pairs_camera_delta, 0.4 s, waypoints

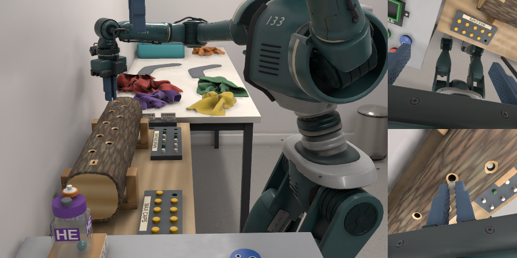R -261 -103 1402, -1 94 34, 57 -27 78, 10. L -102 -194 800, 0 94 34, -18 -33 93, 110. Base. Camera 571, 0 -94 -34

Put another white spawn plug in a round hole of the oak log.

R: position x=+0 y=+15 z=+5 grip=-4 | L: position x=+0 y=+0 z=+0 | base forward=+0 left=+0 turn_left=+0.0
